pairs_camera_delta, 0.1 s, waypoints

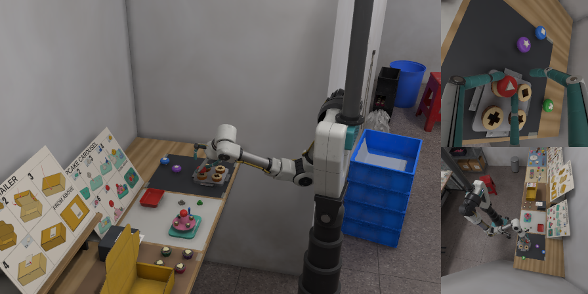R -92 85 2195, -40 44 80, 42 -69 59, 53, tips 0 -29 199, 34 20 199, -26 15 199. Base. Camera 2015, 0 -87 -49

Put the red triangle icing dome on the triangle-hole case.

position x=+3 y=+0 z=+1 grip=-14 thumb thumb_x=+0 thumb_y=+6 thumb_z=-1 index index_x=+0 index_y=+0 index_z=+0 middle middle_x=+6 middle_y=-8 middle_z=-2 | base forward=+0 left=+0 turn_left=+0.0
